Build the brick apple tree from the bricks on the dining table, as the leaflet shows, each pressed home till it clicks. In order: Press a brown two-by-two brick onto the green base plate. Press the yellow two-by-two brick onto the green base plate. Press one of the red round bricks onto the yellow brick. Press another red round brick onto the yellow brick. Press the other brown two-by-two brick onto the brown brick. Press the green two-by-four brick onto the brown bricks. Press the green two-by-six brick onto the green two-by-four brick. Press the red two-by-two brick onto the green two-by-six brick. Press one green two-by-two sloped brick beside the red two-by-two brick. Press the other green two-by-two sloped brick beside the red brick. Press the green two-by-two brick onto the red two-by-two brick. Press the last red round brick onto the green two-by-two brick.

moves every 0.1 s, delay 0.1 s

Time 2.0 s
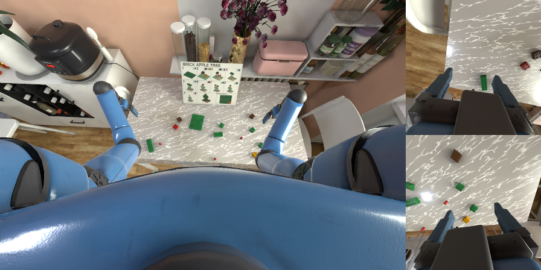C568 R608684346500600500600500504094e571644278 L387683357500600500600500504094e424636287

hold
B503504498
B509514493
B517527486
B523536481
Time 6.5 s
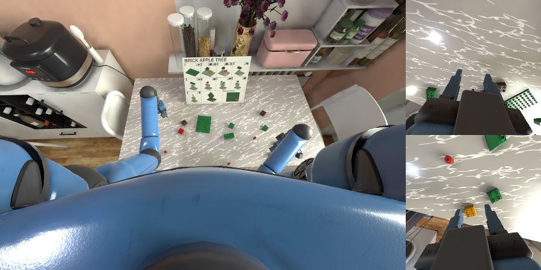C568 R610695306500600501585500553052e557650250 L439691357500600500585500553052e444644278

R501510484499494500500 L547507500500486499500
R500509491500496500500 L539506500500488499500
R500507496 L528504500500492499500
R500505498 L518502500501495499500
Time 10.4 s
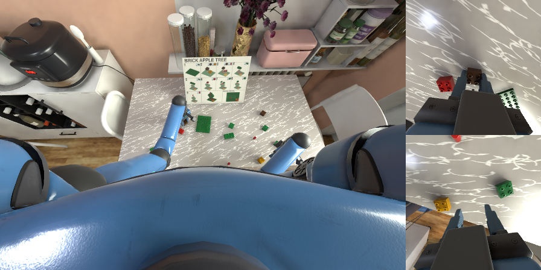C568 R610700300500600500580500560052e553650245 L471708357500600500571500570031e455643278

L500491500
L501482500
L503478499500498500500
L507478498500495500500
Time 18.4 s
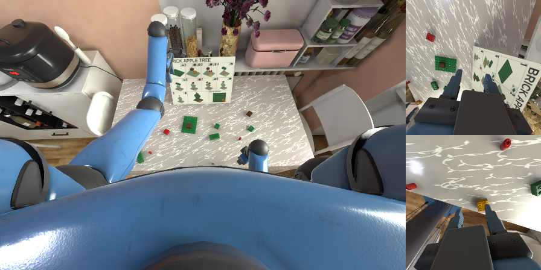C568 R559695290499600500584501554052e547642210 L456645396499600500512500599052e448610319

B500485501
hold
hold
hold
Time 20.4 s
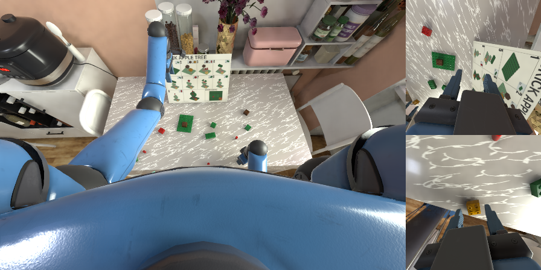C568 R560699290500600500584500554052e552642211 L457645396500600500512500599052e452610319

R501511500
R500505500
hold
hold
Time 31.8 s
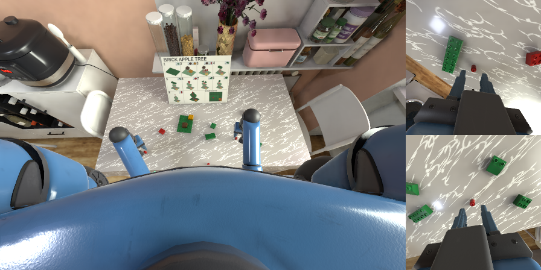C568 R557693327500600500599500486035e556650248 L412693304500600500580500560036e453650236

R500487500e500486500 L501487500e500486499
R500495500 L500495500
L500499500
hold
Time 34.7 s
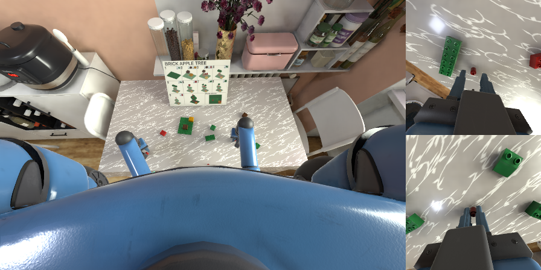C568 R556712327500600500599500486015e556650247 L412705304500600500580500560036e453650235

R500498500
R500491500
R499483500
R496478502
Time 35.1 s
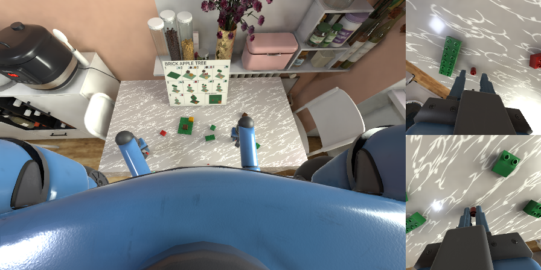C568 R556710327500600500599500486014e556650247 L412705304500600500580500560036e453650235

R490477505
R478485510
R467493516
R459497520
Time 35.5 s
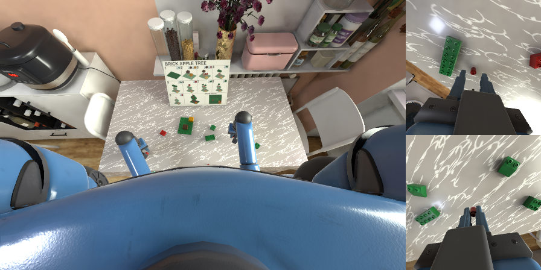C568 R549702330500600500599500486014e556650250 L412705304500600500580500560036e453650236

R454499522
R453499523
R453498523
R452498523500499501500
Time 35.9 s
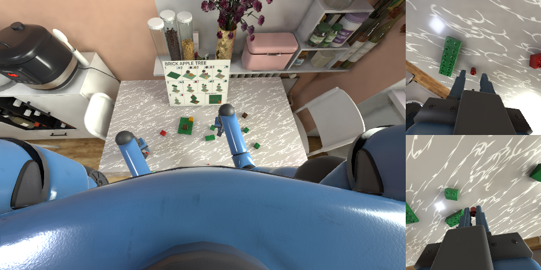C568 R529701340500600500599500486014e552649262 L412705304500600500580500560036e453650235

R452498523
R452498523
R453498523
R454498523501499500500
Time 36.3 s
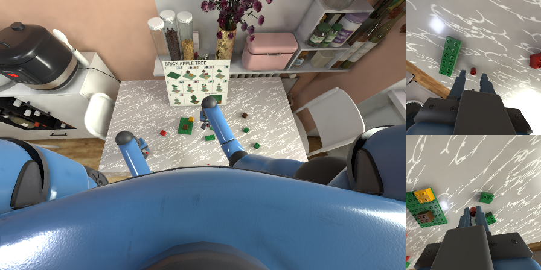C568 R507701350500600500599500487014e543645277 L412705304500600500580500560036e453650235

R455498522
R461498519
R468499515
R478504511500500501500
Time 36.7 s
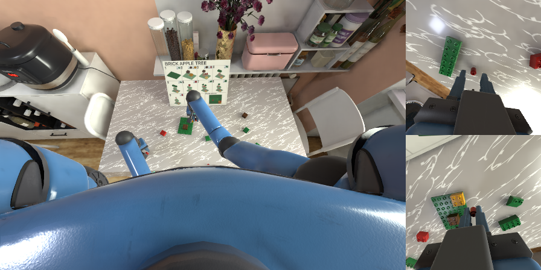C568 R489700359501600500599499488014e531636290 L412705304500600500580500560036e453650235

R487507507
R493507504
R497506502
R499504500
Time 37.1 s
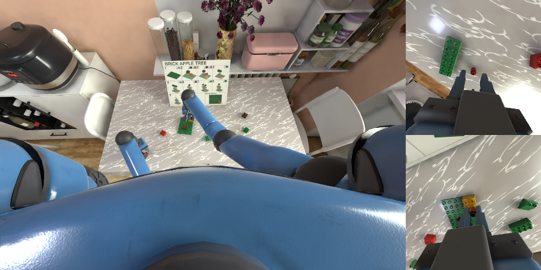C568 R483703362500600500599500488014e526631296 L412705304500600500580500560036e453650235

hold
hold
hold
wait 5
R501501500
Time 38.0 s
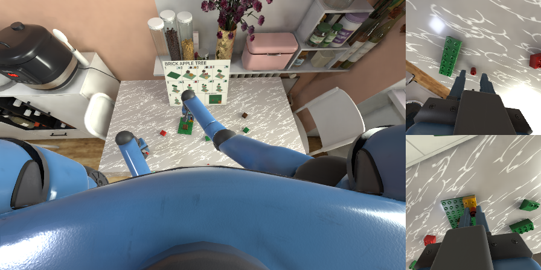C568 R483704362500600500599500488014e525631296 L412705304500600500580500560036e453650235

R501502500
R501503501
R501502501
R501502502
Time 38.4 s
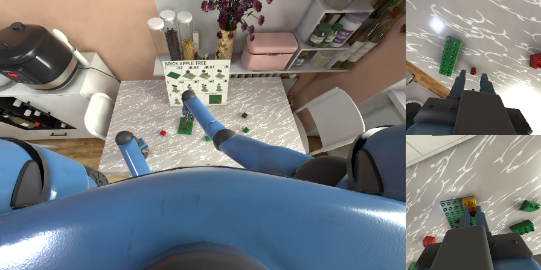C568 R484705362500600500599500488014e525630296 L412705304500600500580500560036e453650235

R500502502
R500504501
R500505500
R501506500
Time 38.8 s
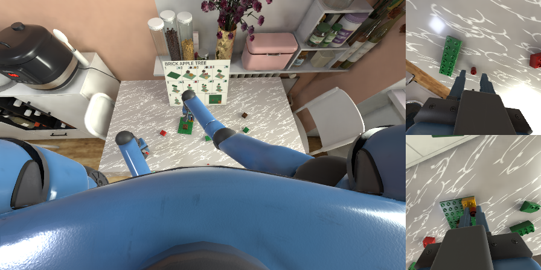C568 R483705364500600500599500488014e525630298 L412705304500600500580500560036e453650236

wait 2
R501505500
R501504500
R500503500
R500502500
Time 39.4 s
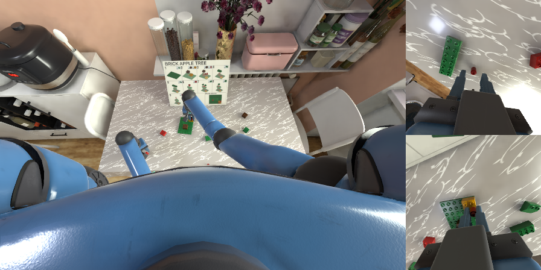C568 R484705363500600500599500488014e525630297 L412705304500600500580500560036e453650236

R500501500
R500500500
R500498499
R499497499
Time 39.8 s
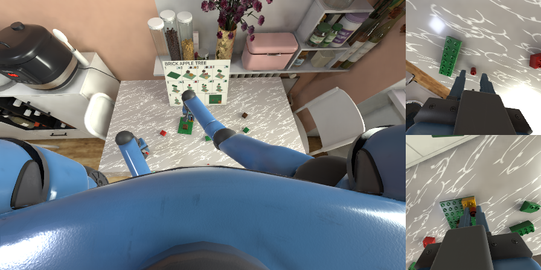C568 R484705363500600500599500488014e525630297 L412705304500600500580500560036e453650235

R499497499
hold
hold
hold
hold
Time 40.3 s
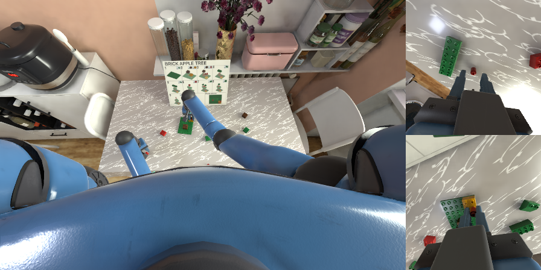C568 R483704363500600500599500488014e525630296 L412705304500600500580500560036e453650235

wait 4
R500500500
R500501500
R500502501
R501502502
R501502502
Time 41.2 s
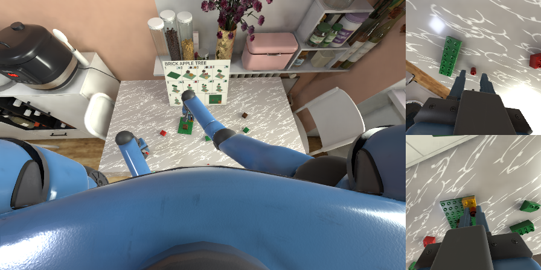C568 R483705363500600500599500488014e525630297 L412705304500600500580500560036e453650235

R500502501
R500503500
R500504500
hold
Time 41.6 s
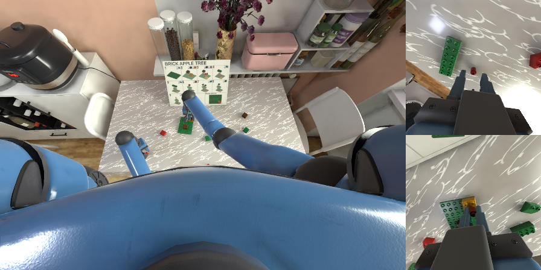C568 R483706363500600500599500488014e525630297 L412705304500600500580500560036e453650236

hold
R501502500
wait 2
R500504499 L500510500
R500505499 L501519501
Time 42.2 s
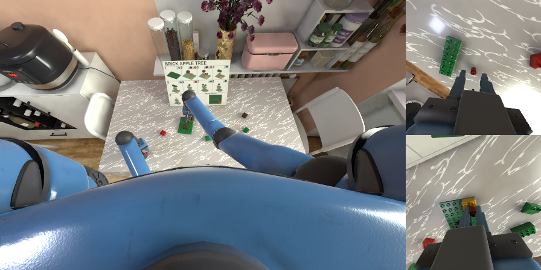C568 R484706364500600500599500488014e525629298 L412705304500600500580500560036e453650236

R500503500 L501519500
R501500500 L500513501
L500507501
L500502500
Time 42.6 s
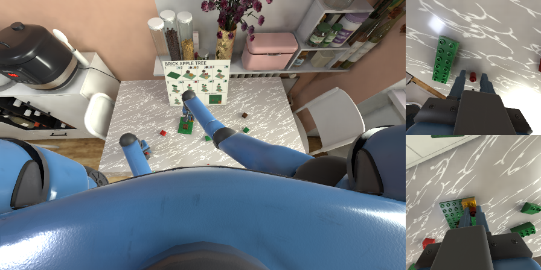C568 R484706363500600500599500488014e525629297 L412712304500600500580500560036e453650235

R500500499
R500500499500500500514 L500499499500500500464
hold
hold
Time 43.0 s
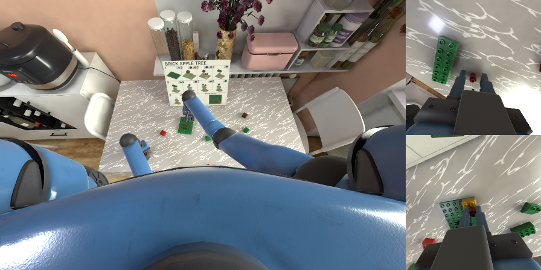C568 R484706363500600500599500488014e525629297 L412712304500600500580500560036e453650235

hold
hold
L500500500
R500498500 L500498500
R500491500 L500491500
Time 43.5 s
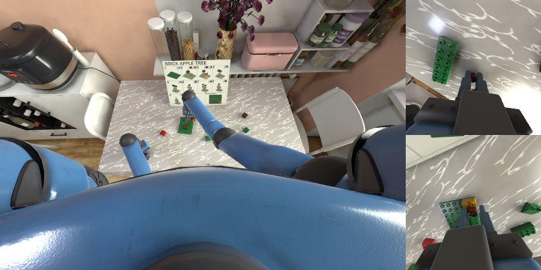C568 R484706363500600500599500488028e525629297 L412712304500600500580500560015e453650235

R502484500500499500500 L501482501
R509482501500497500500 L504477503
R518484502500495500523 L510477508
R532491503500491500500 L520484519
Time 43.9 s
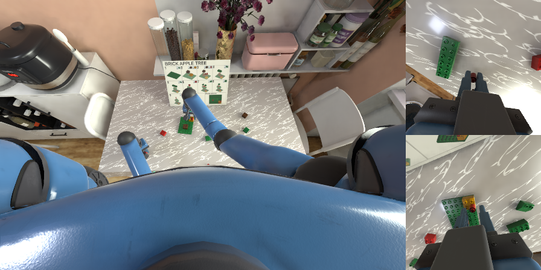C568 R485700364500600500600500490028e527631296 L413706305500600500580500560015e453650235

R543497505500487500500 L530492529
R549501506500485500500 L536496535
R552502506500485500500 L539496537
R553503506500485499500 L540496537
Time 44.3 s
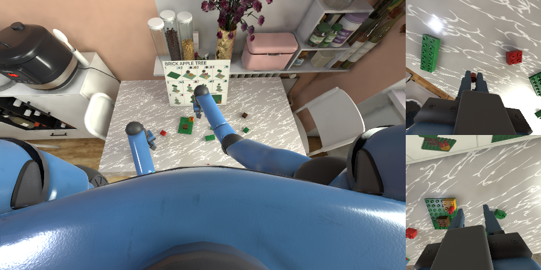C568 R503698366499600500600501508051e536636293 L425701316499600500580501560015e449650240

R552502506500485499500 L540496538501499499500
R552502506500484499500 L540496538
R552502506500484499500 L540496538
R552502506500485500500 L540497538
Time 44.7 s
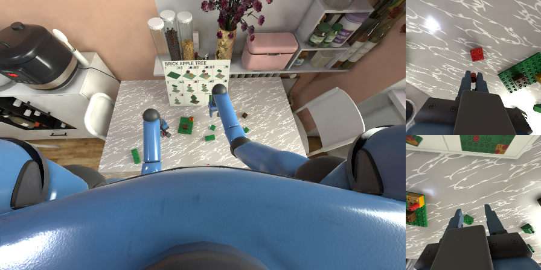C568 R526699368500600500595500532051e545639291 L443699333499600500579500561015e448650253

R552502506500485500500 L540497538500499499500
R552502506500484499500 L540496538
R552502506500484499500 L540495538
R552502506500485500500 L539496537
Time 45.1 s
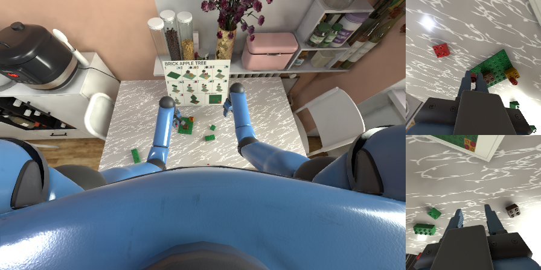C568 R549700371500600500584500553051e553639291 L460698350500600500579500561015e451646271

R550502506500485500500 L537497535501499500500
R544503505500487499500 L531500530
R536503504501489499500 L524505523
R523506502500493499500 L513512513
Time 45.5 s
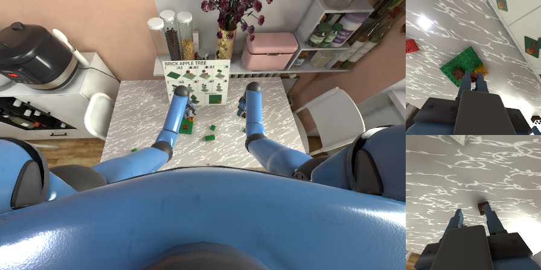C568 R571701374499600500571501571051e561637295 L476697365499600500578501562015e458639287

R511508501500497499500 L505515505
R504506500 L500513501
R501503500 L499509500
hold
